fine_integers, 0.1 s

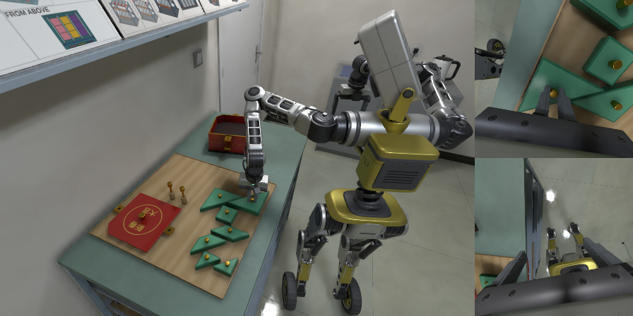R 274 53 1153, 0 0 -100, 0 -100 0, 110. L -30 448 903, 0 0 -100, 10 99 0, 15. Base. Camera -727 479 1664, 78 4 -62, 6 -100 2
27424,5261,115303,31411,-3,2,11000,-3044,44820,90345,-1604,-31373,-2,1496,0,0,0

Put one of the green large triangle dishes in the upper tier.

27436,5222,115308,31416,-3,0,11000,-2760,44829,94176,-1725,-31368,2,0,1,-4,-1
